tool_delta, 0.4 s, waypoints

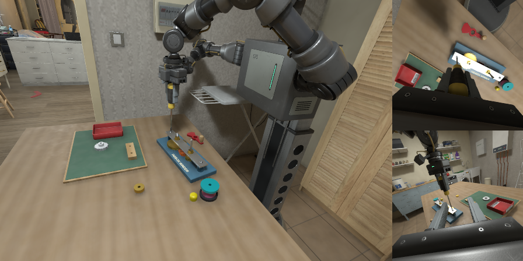R -113 245 949, -15 4 -99, -99 0 15, 46. L -75 255 733, 0 100 0, 72 0 -69, 29. Base. Camera 462, 4 47 88, 100 -8 0

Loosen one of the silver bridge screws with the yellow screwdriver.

R500500500 L498500500500500605472 B500500500
